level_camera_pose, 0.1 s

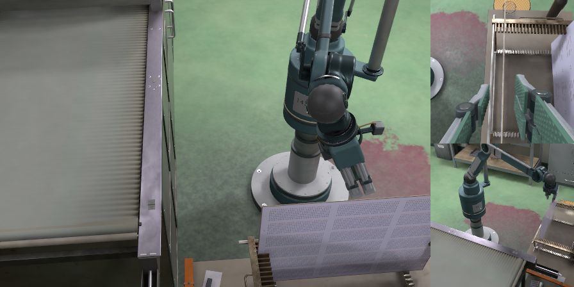R 357 945 791, 42 91 4, 8 1 -100, 40. Camera 2192, -1 71 70, 100 1 0
R589736448542591504508501400040

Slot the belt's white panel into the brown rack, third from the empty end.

done
